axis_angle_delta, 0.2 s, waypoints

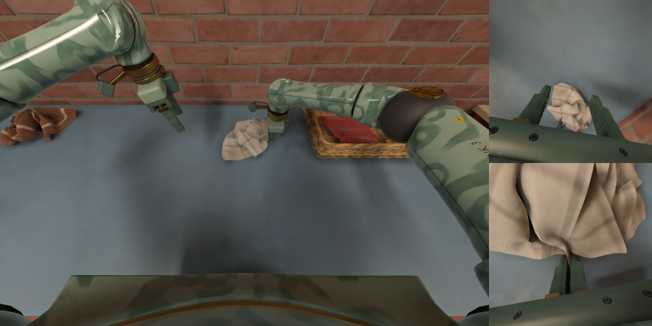R 616 -107 15, 11 0 -99, 99 -6 11, 3. L 512 181 197, 4 -17 -98, 96 27 -1, 60. Base. Head 0 56. Camera 163 0 498, 56 0 -83, 0 -100 0

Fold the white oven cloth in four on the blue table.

right position: 0.0 0.0 4.0; rotation: -0.10 -0.54 0.83 0.6; gripper: 0.1
left position: 0.0 0.0 -0.1
base: 0.0 0.1 0.0
